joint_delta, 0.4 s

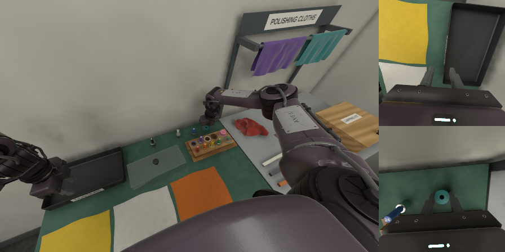R joints 82 39 -114 58 -54 7 113, 605 -353 22, 14 0 -99, 0 -100 0, 37. L joints 120 62 -130 111 -72 7 46, 434 318 172, 0 0 -100, 100 1 0, 39. Torso joints 795. Base. Camera 129 -30 683, 61 -25 -75, -38 -92 0

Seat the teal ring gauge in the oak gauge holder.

R521516508528479493503464 L500501500501500500500500 B500500500
